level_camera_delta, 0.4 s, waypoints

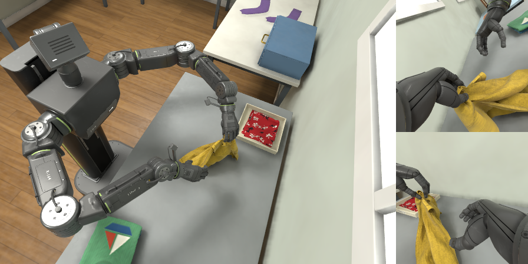R 83 831 374, 28 74 60, 91 -1 -41, 47, tips 12 9 104, 18 69 105, 3 70 106, -10 70 102, -23 72 92. L 197 810 497, 4 98 -20, -21 21 95, 4, tips 14 -37 103, 17 -55 105, 3 -52 105, -10 -49 103, -23 -50 92. Base. Camera 1797, 8 84 54, 99 -10 0

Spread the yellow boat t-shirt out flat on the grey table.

R534484537527519485498t500500500m500499500r500499500l500499500 L500499500500500500496t500492497i500506498m500505498r500501500l500499500 B500500500
